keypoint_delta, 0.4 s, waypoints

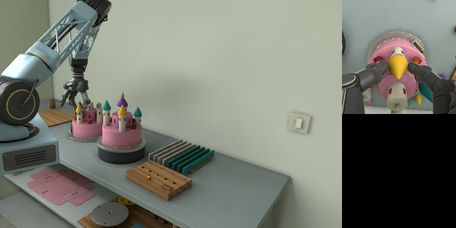R -496 471 1542, -1 100 2, -86 -2 51, 34, tips 0 -32 175, 30 109 168, 0 26 177, -30 109 168. Base. Camera 658, 2 29 96, 100 -6 0

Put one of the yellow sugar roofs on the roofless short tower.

R502513499485500509510499494t500504500i500500500m500494498r500500500
